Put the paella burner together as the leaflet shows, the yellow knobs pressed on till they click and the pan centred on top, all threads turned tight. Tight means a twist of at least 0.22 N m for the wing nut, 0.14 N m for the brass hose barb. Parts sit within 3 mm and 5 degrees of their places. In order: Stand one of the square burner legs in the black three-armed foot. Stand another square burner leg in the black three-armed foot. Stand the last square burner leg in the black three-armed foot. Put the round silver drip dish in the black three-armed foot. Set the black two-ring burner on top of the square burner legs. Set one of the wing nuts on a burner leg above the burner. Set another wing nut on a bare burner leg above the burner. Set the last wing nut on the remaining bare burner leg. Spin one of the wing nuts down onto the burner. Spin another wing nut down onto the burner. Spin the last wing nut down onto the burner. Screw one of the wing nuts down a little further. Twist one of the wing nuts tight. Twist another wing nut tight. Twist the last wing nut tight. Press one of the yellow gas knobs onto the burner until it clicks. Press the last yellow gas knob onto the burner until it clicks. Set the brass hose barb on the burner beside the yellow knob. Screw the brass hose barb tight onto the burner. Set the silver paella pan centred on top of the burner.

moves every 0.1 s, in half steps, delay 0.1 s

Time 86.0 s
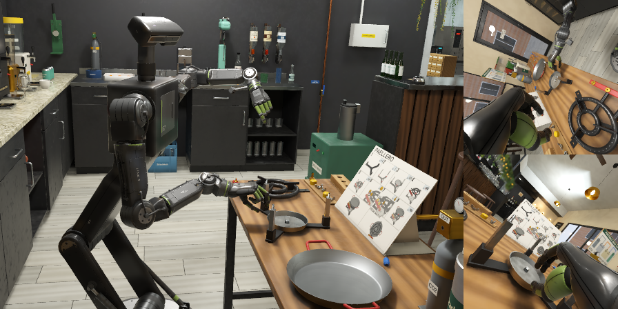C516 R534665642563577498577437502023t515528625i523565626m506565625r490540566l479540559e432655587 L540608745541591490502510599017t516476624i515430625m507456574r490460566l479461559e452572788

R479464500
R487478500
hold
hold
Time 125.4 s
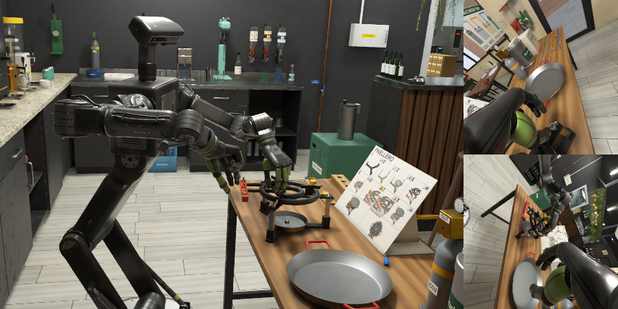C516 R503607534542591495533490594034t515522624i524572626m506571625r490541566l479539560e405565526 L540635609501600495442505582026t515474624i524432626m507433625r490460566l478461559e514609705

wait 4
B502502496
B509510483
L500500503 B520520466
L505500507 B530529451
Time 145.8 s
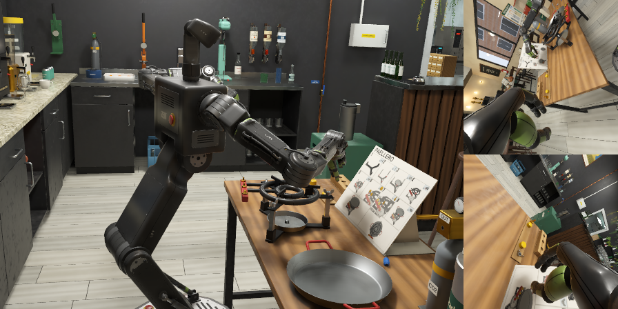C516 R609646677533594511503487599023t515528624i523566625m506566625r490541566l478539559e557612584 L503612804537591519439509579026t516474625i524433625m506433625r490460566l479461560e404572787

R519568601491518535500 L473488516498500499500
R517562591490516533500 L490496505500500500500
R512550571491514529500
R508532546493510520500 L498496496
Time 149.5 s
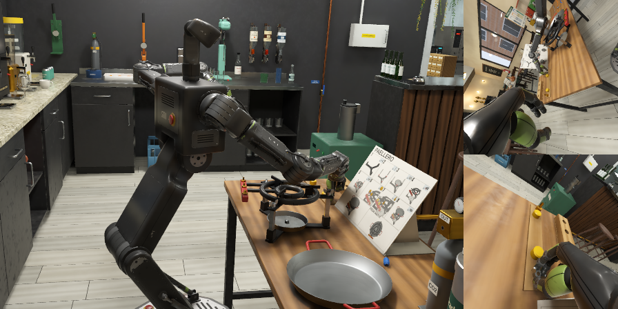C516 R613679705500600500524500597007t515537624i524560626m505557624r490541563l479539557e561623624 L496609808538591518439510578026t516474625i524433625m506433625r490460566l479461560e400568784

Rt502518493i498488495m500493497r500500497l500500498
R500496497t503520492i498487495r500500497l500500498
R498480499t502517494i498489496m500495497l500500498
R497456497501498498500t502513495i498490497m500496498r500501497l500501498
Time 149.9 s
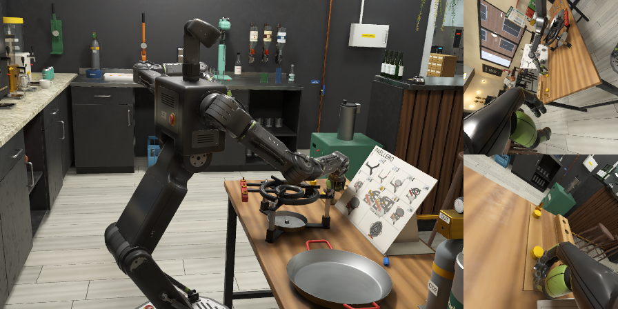C516 R613679705500600500524501597007t514537624i524560625m506557625r490540559l479540554e561623624 L496609808538591518439510578026t516474625i524433625m506433625r490460566l479461560e400568784

R494432495503496497500l500501498
R484422488504490493500e514478462
R460430479509474484500t502514495r500501499l500501499
R435448468515456473500
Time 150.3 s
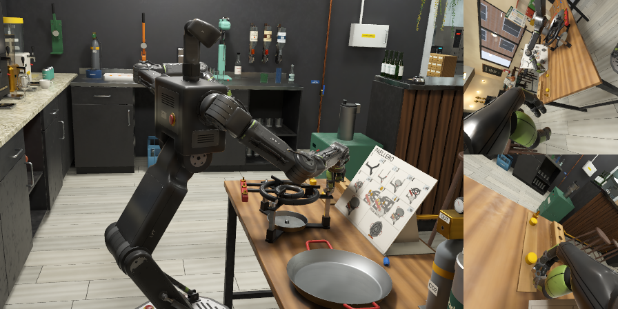C516 R611667704503600501520498598007t514536624i524560626m506557624r490541557l478541552e563620619 L496609808538591518439510578026t516474625i524433625m506433625r490460566l479461560e400568784

R421462460516446469500t502517495i498489496m500495498r499501499l500501499
R415466458512444468500t503519493i498487495m500494497r499501499
R410466457508440470500m500493497
R409466456505438473500
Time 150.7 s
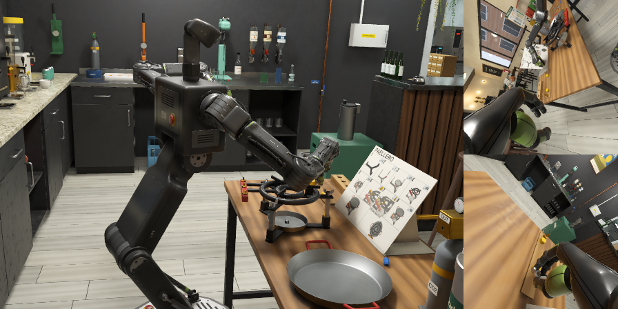C516 R594657697524596517478489597007t514537624i524560626m506557624r490542556l478542551e558620596 L496609808538591518439510578026t516474625i524433625m506433625r490460566l479461560e400568784

R409464456498436477500
R407462454490436481500
R406462456485434487500
R408462457478434495500
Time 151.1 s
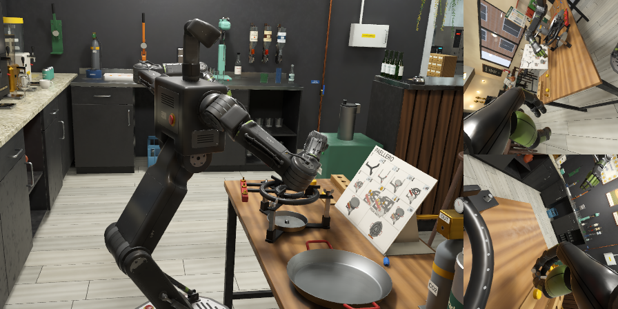C516 R575649688530592526436499576007t514537624i525559625m506557625r490543556l478542551e558614587 L496609808538591518439510578026t516474625i524433625m506433625r490460566l479461560e400568784

R411462460475436502500
R414462462472438508500
R418462464470438514500
R424466466467442517500
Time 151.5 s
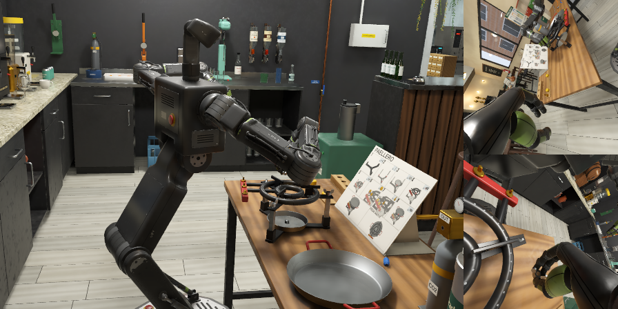C516 R558643680520596522411509544007t514537624i525559625m506557625r490543556l478542551e561611591 L496609808538591518439510578026t516474625i524433625m506433625r490460566l479461560e401568784

R431482470469446518500
R442500476472454518500
R462520483481470513500i497486495 L498496496
R479532490489486506500t503516494i497488495m500495498
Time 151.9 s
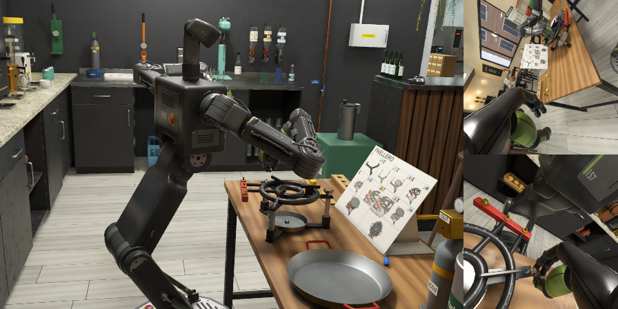C516 R541640673502600503400502502007t514537624i525559625m506557625r490543556l478542551e566612604 L496609808538591518439510578026t516474625i524433625m506433625r490460566l479461560e400568784

R492524493t503513496i497489496m500497499r500501500
hold
hold
Rt503514495
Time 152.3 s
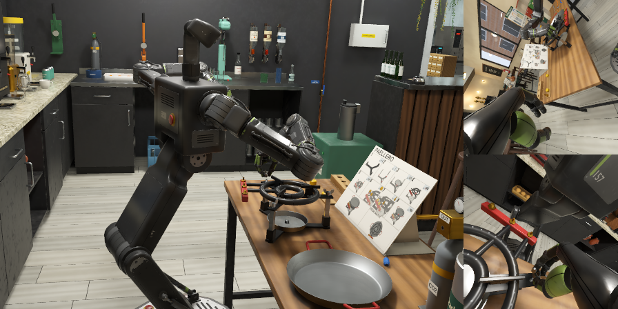C516 R540644672501600499400501499007t514536624i524559625m506557625r490543556l478542551e565613605 L496609808538591518439510578026t516474625i524433625m506433625r490460566l479461560e400568784

hold
hold
R504506501499500502500
R509512505495500503500
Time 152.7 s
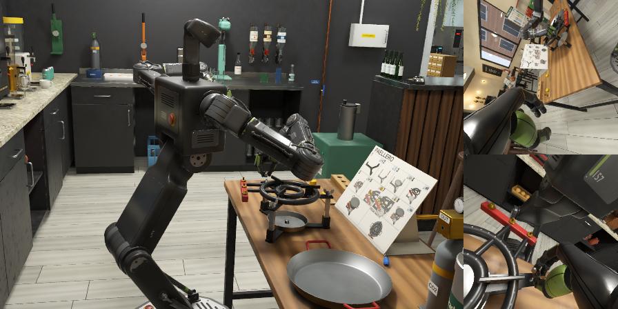C516 R540644672501600499400501499007t514536624i524559625m506557625r490543556l478542551e565613605 L496609808538591518439510578026t516474625i524433625m506433625r490460566l479461560e400568784

R506512505
R502508501
R498504499
R497502497
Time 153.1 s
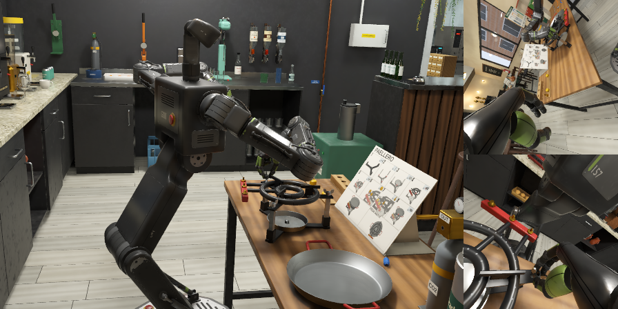C516 R541647674499600497400499499007t514536624i524559625m506557625r490543556l478542551e565614607 L496609808538591518439510578026t516474625i524433625m506433625r490460566l479461560e400568784

R498500496
R500500494
hold
R501500496
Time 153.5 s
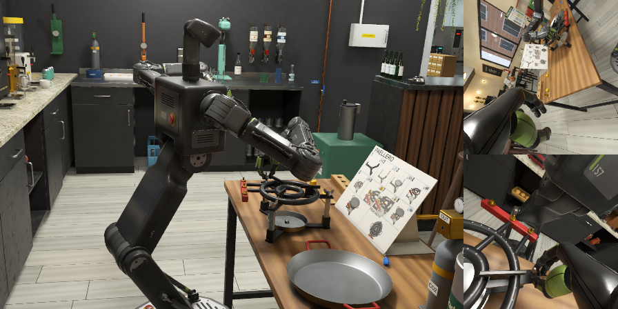C516 R541647673499600497400499499007t514536624i524559625m506557625r490543556l478542551e565614607 L496609808538591518439510578026t516474625i524433625m506433625r490460566l479461560e400568784

R501500498
R501502498
R498506499t504515495i497488495m500496498e503496500
R500510497t504514495
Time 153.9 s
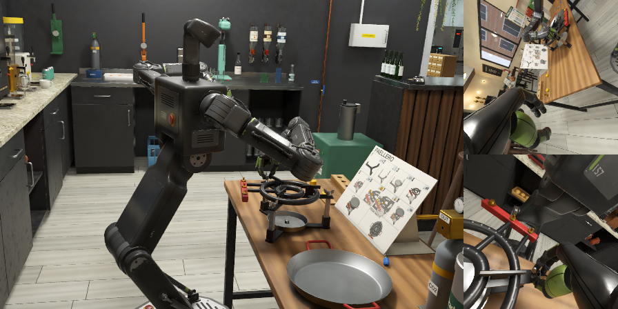C516 R541647673499600497400499499007t514536624i524559625m506557625r490543556l478542551e565614607 L496609808538591518439510578026t516474625i524433625m506433625r490460566l479461560e400568784

R500510497t504516494i497487495m500495498
Rt504518493i498486495
Rt504519493m500494498
Rm500494497
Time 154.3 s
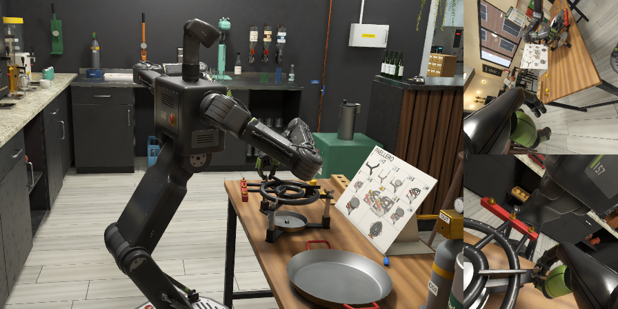C516 R541648674499600497400499499007t514537624i524560625m506557625r490543556l478542551e565614607 L496609808538591518439510578026t516474625i524433625m506433625r490460566l479461560e400568784

R500504494500502500500i497485494
R500504494500520500500
R501504496500542500500
R502504494500564500500
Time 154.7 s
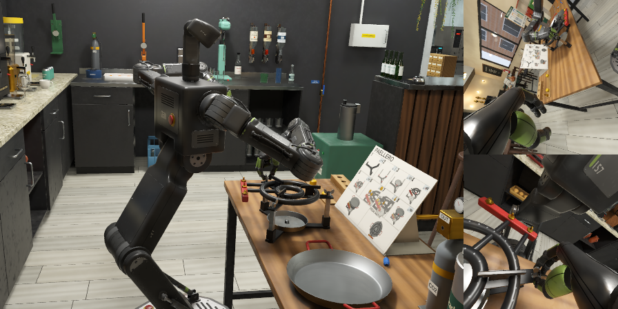C516 R541649674499600497400499509006t514536624i524559625m506556624r490543556l478542551e564614602 L496609808538591518439510578026t516474625i524433625m506433625r490460566l479461560e400568784

R502498494500576500500t503512496i498490497m500497499
R501498496500570500500t501504499i499497499m500499500
R501498496500556500500t500499500i500501500m500501500
R500498497501532498500t500497500i500503500m500504500
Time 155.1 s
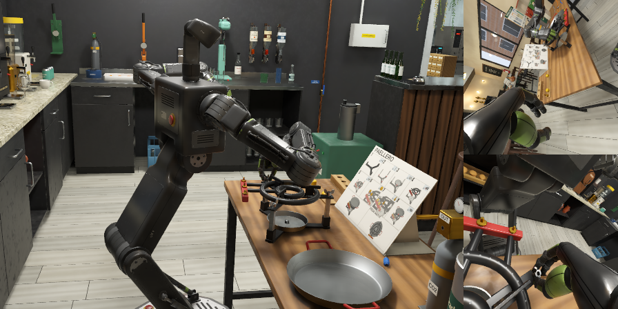C516 R542649673497600498417499556008t514535624i524560625m506556625r490543556l478542551e560612589 L496608808538591518439510578026t516474625i524433625m506433625r490460566l479461560e400568784

Rt500495500i500504500m500506500
Rt500491500i500508500m500510501r500498503l501498504
R501498498502500501500t500494500i499505500r500499503l500499503
Rt501496500i499502500r500498506l501498506
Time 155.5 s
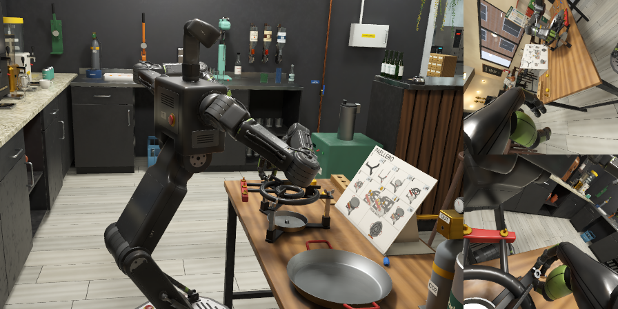C516 R542649673497600498423499563023t514528624i525567625m506565625r490542558l478541553e559612588 L496609808538591518439510578026t516474625i524433625m506433625r490460566l479461560e400568784

Rm500501500r500499504l500499503
Rr500500502l500500503
Rr500500502l500500502
R498496496r500500502
R498484496r500500502
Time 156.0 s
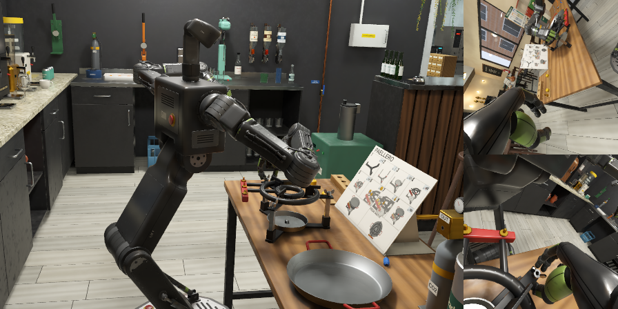C516 R542649673497600499423498563026t515526624i524567625m506567625r490541562l478540557e559612588 L496609808538591518439510578026t516474625i524433625m506433625r490460566l479461560e400568784

R500468497r500500502l501500501
R500454497l501500501
R500446497
R500450497r500499501
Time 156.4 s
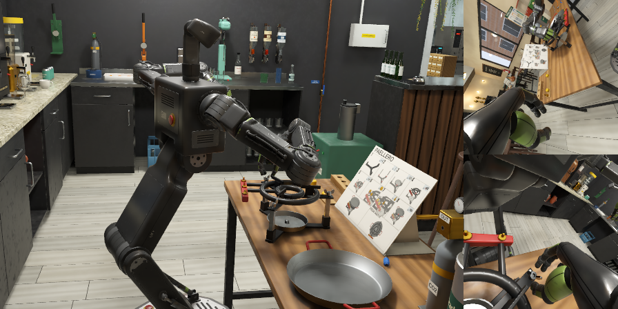C516 R542643673497600499423498563026t515526624i524567625m506567625r490541565l479539559e560610588 L496609808538591518439510578026t516474625i524433625m506433625r490460566l479461560e400568784

R497462497
R497480497
R500492497
R500498497
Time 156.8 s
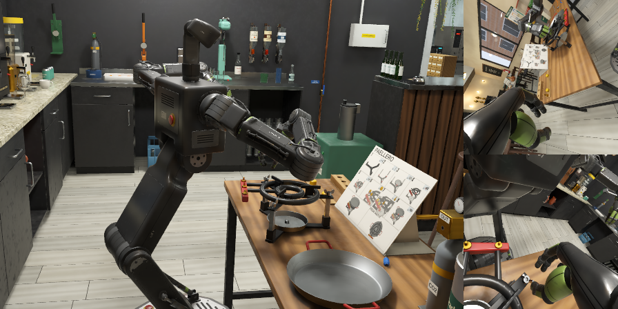C516 R542635673497600499423498563026t515526624i524567625m506567625r490540566l479539559e562608589 L496609808538591518439510578026t516474625i524433625m506433625r490460566l479461560e400568784

hold
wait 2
Rt504502501i501505501m500501500
Rt528515497i502523501m500513504r500499505l500500501
Rt547534485i503552490m500540503r498509535l500499513
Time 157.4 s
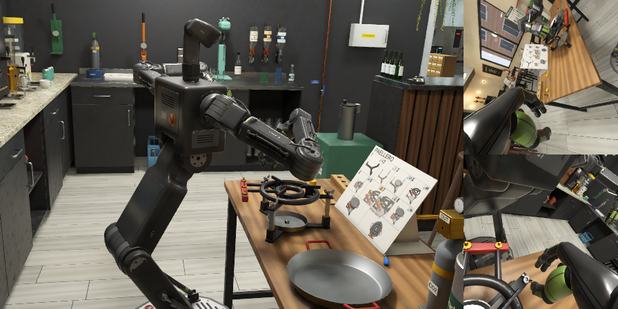C516 R542635673497600499423498563027t518527625i524570626m506568625r490540566l479539559e562608589 L496609808538591518439510578026t516474625i524433625m506433625r490460566l479461560e400568784

Rt545551468i502558480m499568489r494552553l492520540
Rt519557458i501549473m498562479r492596529l481562538
Rt494546464i500524482r493587499l480581509
Rt488527478i500511490m499514489r499548482l486558488
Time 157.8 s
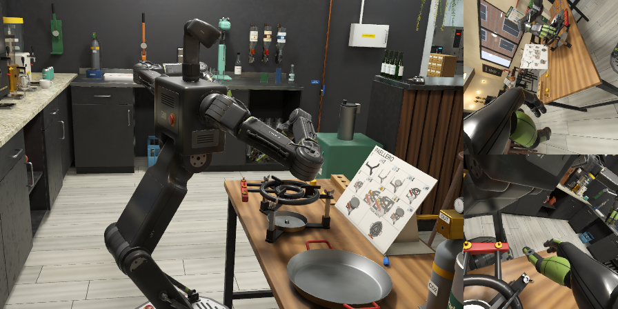C516 R542635673497600499423498563038t570586588i527637604m505640614r483612619l465579605e562608589 L496609808538591518439510578026t516474625i524433625m506433625r490460566l479461560e400568784

Rt493508494i500502498m500503498l497518490
Rt499496506i501493507m500475515r502493505l499502498
Rt493488514i502483514m500426514r503451517l502483510
Rt484483517i502476518m501400476r506408493l513441507
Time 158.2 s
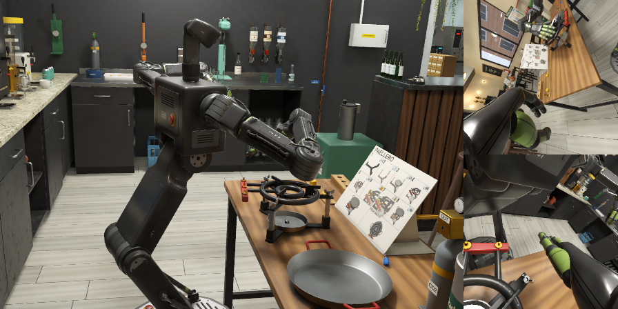C516 R542635673497600499423498563025t560601577i527640601m505641614r483636605l458616592e562608589 L496609808538591518439510578026t516474625i524433625m506433625r490460566l479461560e400568784

Rt476482513i501480512m501426441r506415453l519423475
Rt482488506i500488507m501469448r499455440l514444456
Rt489494501i500492504r501491462l508482458
Rt497498499m500500493r502500490l503500482
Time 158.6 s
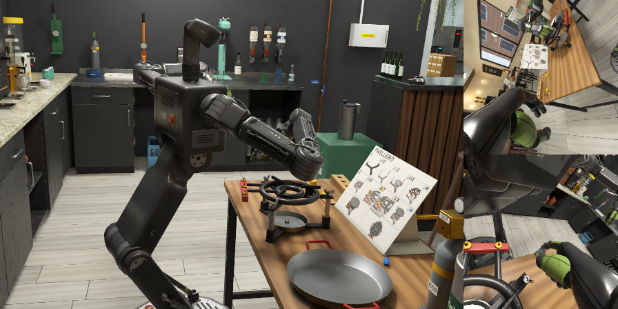C516 R542635673497600499423498563000t535580594i529614620m506539570r489537565l477536566e562608589 L496609808538591518439510578026t516474625i524433625m506433625r490460566l479461560e400568784

Rt500498500m500501495r501500496
R508498488501504496500l501501498
R524498476505514491500
R546500455510526485500t499500500
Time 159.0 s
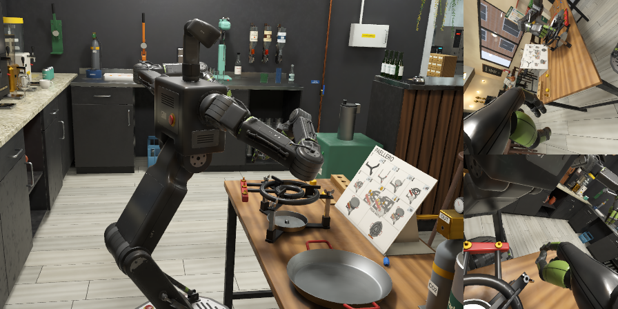C516 R543635672499600499424500565000t534578594i529610622m505540564r490538559l478538555e561606585 L496609808538591518439510578026t516474625i524433625m506433625r490460566l479461560e400568784

R569502435513538479500t499500500
R582502423510548479500
R589500421505552485500
R596500422495552496500
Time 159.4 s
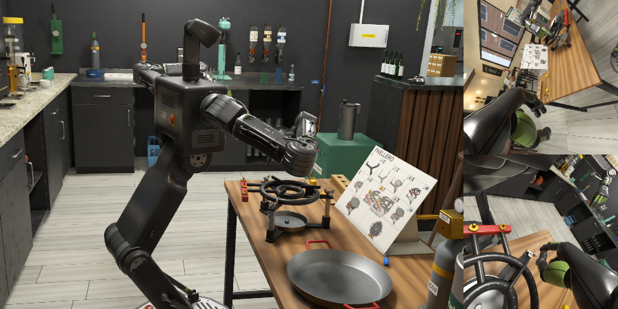C516 R556636661511599505443502582000t533578594i529610622m505540564r490538558l478538554e552596568 L496608808538591518439510578026t516474625i524433625m506433625r490460566l479461560e400568784

R598500423491552508500
R602502422487554518500
R605502421485552527500
R601502423485550532500
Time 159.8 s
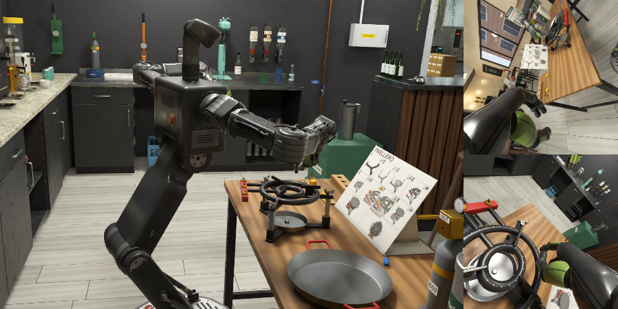C516 R577636644507600495478506597000t533578594i529610622m505540564r490538558l478538554e544585559 L496609808538591518439510578026t516474625i524433625m506433625r490460566l479461560e400568784

R597502428487548534500
R582502436488542529500e530520529
R558500455490530523500
R535498472494518513500
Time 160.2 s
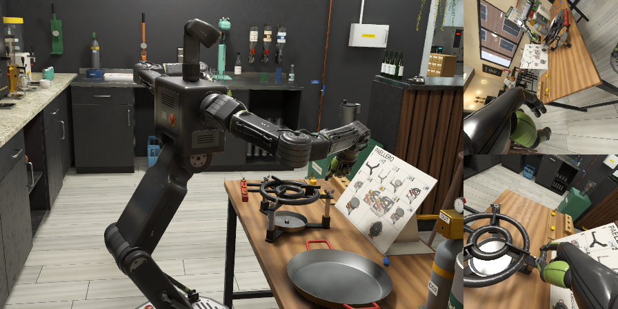C516 R598636627478597488513515598000t533578594i529610622m505540564r490538558l478538554e549590564 L496609808538591518439510578026t516474625i524433625m506433625r490460566l479461560e400568784

hold
hold
R497498500
hold
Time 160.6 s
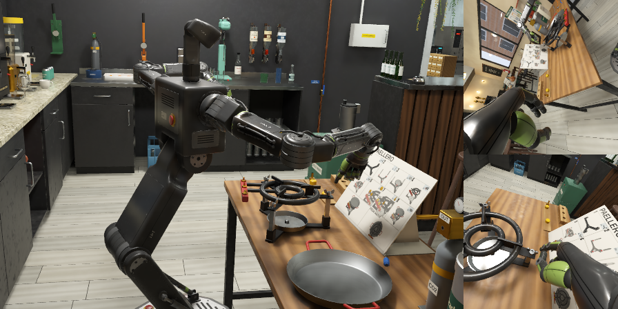C516 R601636625474596488518517597000t533578594i529610622m505540564r490538558l478538554e550591565 L496609808538591518439510578026t516474625i524433625m506433625r490460566l479461560e400568784

hold
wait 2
R496498502
hold
hold
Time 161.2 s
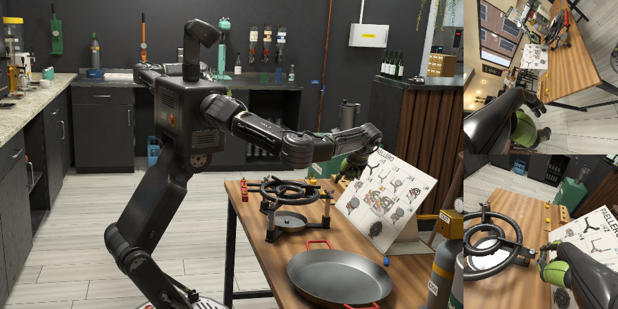C516 R601636625474596488518517597000t533578594i529610622m505540564r490538558l478538554e550591565 L496609808538591518439510578026t516474625i524433625m506433625r490460566l479461560e400568784

hold
R488508490
R477516483500500503500
R473524479
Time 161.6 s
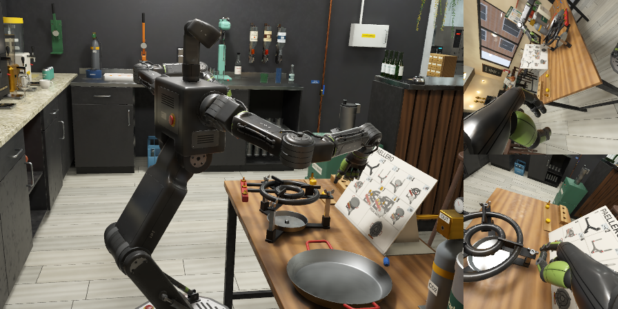C516 R600637624474596488518517597000t533578594i529610622m505540564r490538558l478538554e550590565 L496609808538591518439510578026t516474625i524433625m506433625r490460566l479461560e400568784

R474530481500500500500
R484532488
R493528499
R489516506
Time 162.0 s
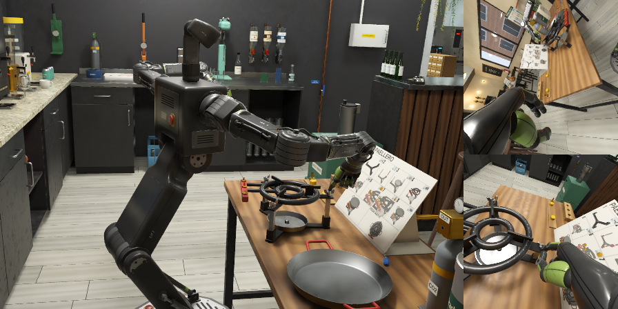C516 R595643621473596487517518597000t533578594i529610622m505540564r490538558l478538554e546588561 L496608808538591518439510578026t516474625i524433625m506433625r490460566l479461560e400568784

R479504509
R478498513
R484498518
R493498523
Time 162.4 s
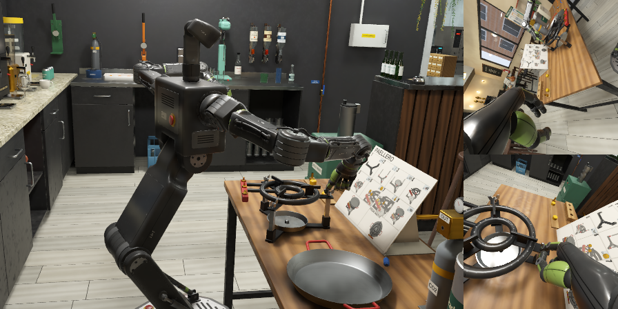C516 R592646623473596487517518597000t533578594i529610622m505540564r490538558l478538554e545588560 L496609808538591518439510578026t516474625i524433625m506433625r490460566l479461560e400568784

R501498527
R508500525i500502499
R514500523i500502499
R521498518
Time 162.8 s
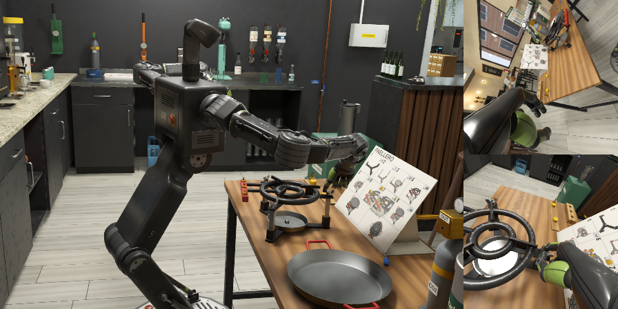C516 R593646628473596488517518597000t533578594i529606623m505540564r490538558l478538554e548591563 L496608808538591518439510578026t516474625i524433625m506433625r490460566l479461560e401568784

R525498511i500504498
R527498502i499505498
R528498495i498506498
R527498487i497507497
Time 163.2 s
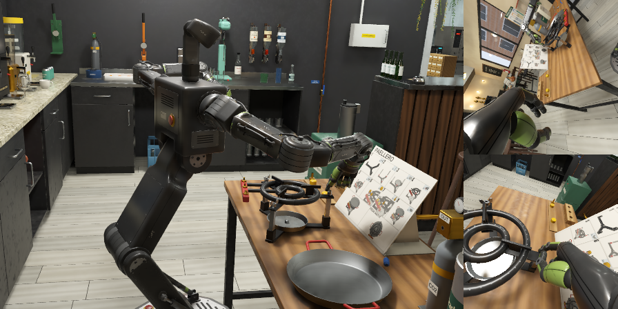C516 R597646630473595488517517597000t533578594i531607622m505540564r490538558l478538554e551594567 L496608808538591518439510578026t516474625i524433625m506433625r490460566l479461560e400568784

R523500480i497506497
R518498473i496505498
R512498471
R505498470
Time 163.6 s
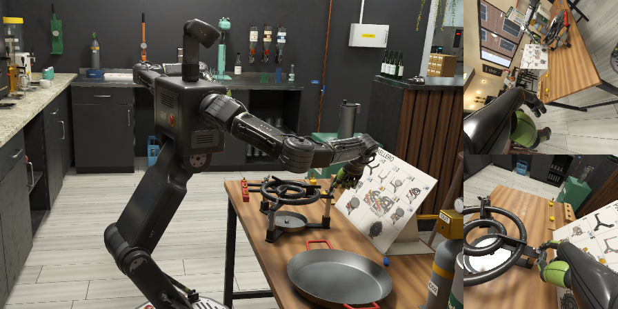C516 R600646627473595487516517597000t533578594i534613619m505540564r490538558l478538554e551595567 L496609808538591518439510578026t516474625i524433625m506433625r490460566l479461560e400568784

R496500470i493497502
R487500473i493495503
R480500477i492493504
R476500485i494491504
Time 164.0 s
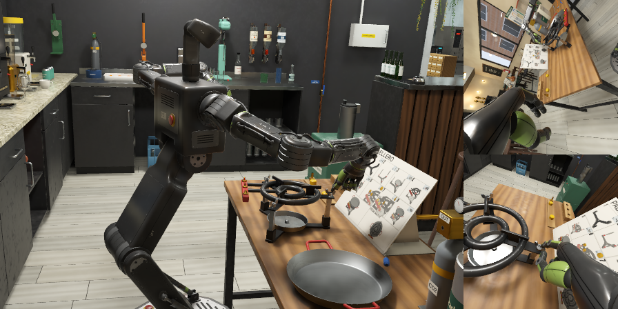C516 R599646623473596488517517597000t533578594i530619617m505540564r490538558l478538554e548592564 L496609808538591518439510578026t516474625i524433625m506433625r490460566l479461560e400568784

R474502493i495491504
R475500505i498493503
R478500513i502497501
R485498521i504500500
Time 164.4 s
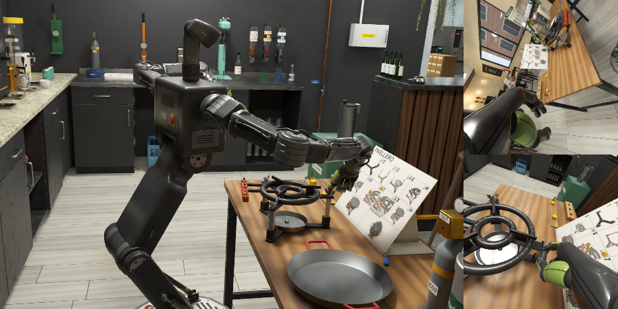C516 R594646622473596488517517597000t533578594i524610621m505540564r490538558l478538554e545588560 L496608808538591518439510578026t516474625i524433625m506433625r490460566l479461560e401568784

R490498523
R500498524
R506498521
R505498512
